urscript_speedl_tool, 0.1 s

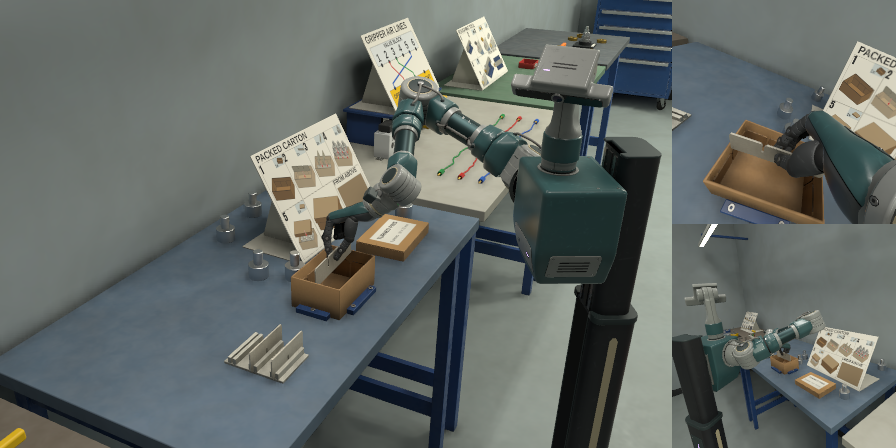R -1 769 1449, -25 94 -24, -85 -9 52, 0, tips 15 40 124, 24 53 126, 7 54 125, -10 43 56, -22 42 51. Base. Camera 878, 0 43 90, 100 0 0

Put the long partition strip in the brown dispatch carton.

speedl(in_tool([-0.013, 0.000, 0.011, 0.00, 0.00, 0.00]), a=5)
rq_move(253)
set_thumb([0.000, 0.000, 0.000])
set_index([0.000, 0.000, 0.000])
set_middle([0.000, 0.000, 0.000])
set_ring([0.000, 0.000, 0.000])
set_little([0.000, 0.000, 0.000])
set_base([0.000, 0.000, 0.00])
